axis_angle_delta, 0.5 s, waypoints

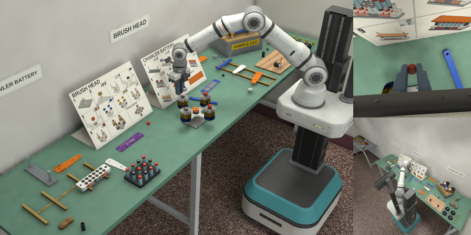R 416 -531 87, 0 0 -100, -100 7 0, 15. Base. Camera 1864 625 1239, -63 -51 -58, -63 78 0

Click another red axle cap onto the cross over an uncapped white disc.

position: 3.9 4.6 6.8; rotation: -0.01 -0.01 -1.00 8.6; gripper: 0.0
base: 0.0 0.0 0.0
